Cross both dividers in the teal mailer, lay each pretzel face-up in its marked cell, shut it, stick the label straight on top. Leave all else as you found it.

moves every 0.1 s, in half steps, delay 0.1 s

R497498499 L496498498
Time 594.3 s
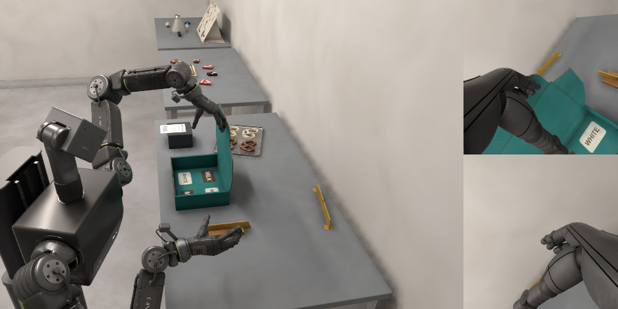C534 R501692444549491587587498451081t513490603i518589604m503590605r489590602l476588586e443746364 L487670538500600500401500514081t513510603i518411604m503410605r489410602l476412586e395649561

R499496498 L497496499
R498488497e500488500 L497488499e500488500
R498476497e499476498 L499474498e500476500
R496462498e497462499 L498460497e500460500
R496448498e500450500 L496448498e502450499
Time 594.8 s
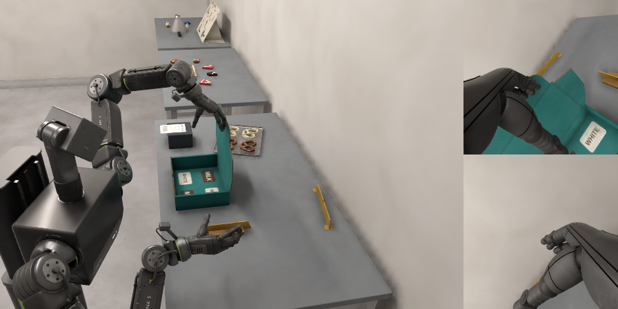C534 R501690444549491587587498451081t513490603i518589604m503590605r489590602l476588586e444745364 L487668538500600500401500514081t513510603i518411604m503410605r489410602l476412586e395648561

R497436499e505442501 L496436498e502444499
R497430499e508438502 L497430499e503440498
R497436499e505440501 L499434498e502440499
R499440498e501442502 L498440497e502442499
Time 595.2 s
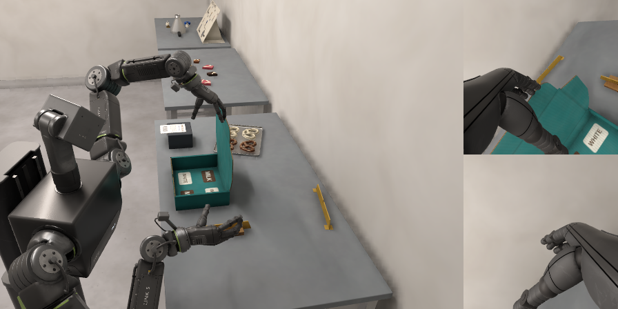C534 R501681444549491587587498451081t513490603i518589604m503590605r489590602l476588586e444736364 L486659538500600500401500514081t513510603i518411604m503410605r489410602l476412586e396639561

R498440497e501442502 L496440498e502442499
R498442497e500444500 L496442498e500444500
R496442498e500444500 L496442498e500444500
R497446499e497446499 L496446498e501446502
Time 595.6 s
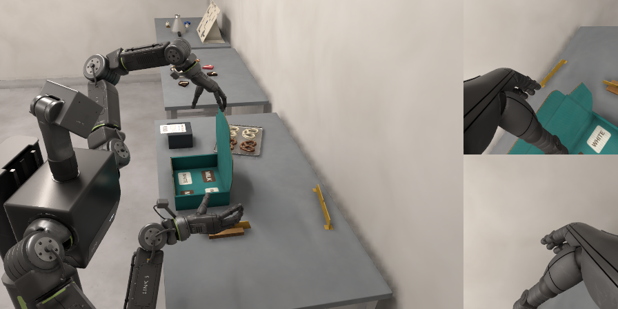C534 R501671444549491587587498451081t513490603i518589604m503590605r489590602l476588586e445727364 L487649538500600500401500514081t513510603i518411604m503410605r489410602l476412586e396630561

R497444499e498444501 L496444498e501444502
R497444499e497444499 L497442499e501444502
R497440499e500442500 L497438499e502440499
R496440498e500442500 L499440498e502440499
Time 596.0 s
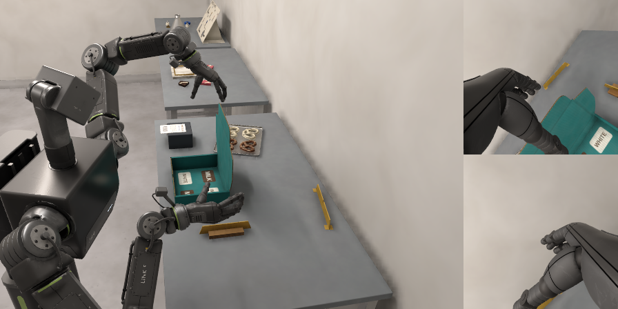C534 R501662444549491587587498451081t513490603i518589604m503590605r489590602l476588586e445718364 L486640538500600500401500514081t513510603i518411604m503410605r489410602l476412586e396621561

R496440498e502442499 L498440497e502440499
R498444497e499444498 L498444497e500444500
R499444498e500444500 L496444498e500444500
R499442498e500444500 L496442498e500444500
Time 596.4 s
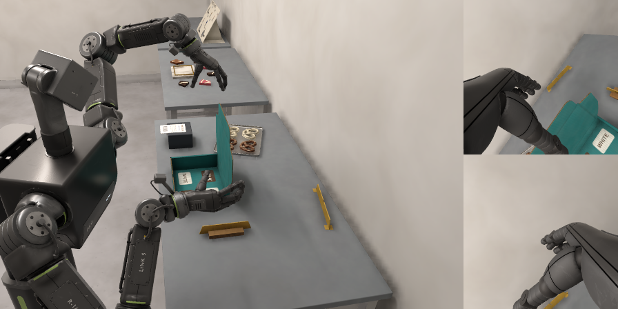C534 R501653444549491587587498451081t513490603i518589604m503590605r489590602l476588586e445708364 L487631538500600500401500514081t513510603i518411604m503410605r489410602l476412586e396611561

R496444498e500444500 L496442498e500444500
R496450498e495448499 L496448498e500446500
R496460498e489456497 L496460498e499452503
R496474498e492470498 L496474498e499468503
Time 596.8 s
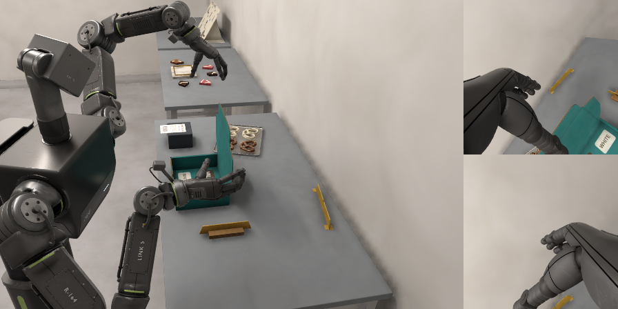C534 R501644444549491587587498451081t513490603i518589604m503590605r489590602l476588586e444700364 L487622538500600500401500514081t513510603i518411604m503410605r489410602l476412586e396602561

Re495484499
hold
hold
hold
